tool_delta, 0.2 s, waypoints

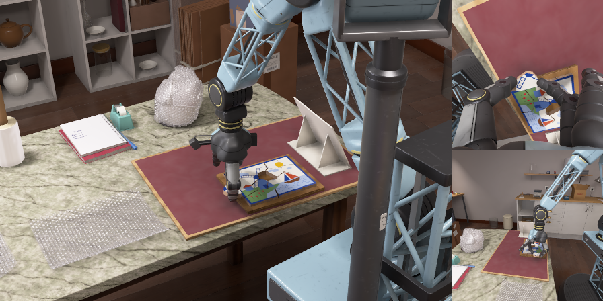R -9 1055 1517, -1 100 2, -9 -2 100, 39, tips 0 -33 175, 30 110 169, 0 29 178, -30 106 170. Base. Camera 1878, -1 53 85, 100 2 0

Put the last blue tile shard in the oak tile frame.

R457538500500500485485t500504499i500500500m500494499r500501500
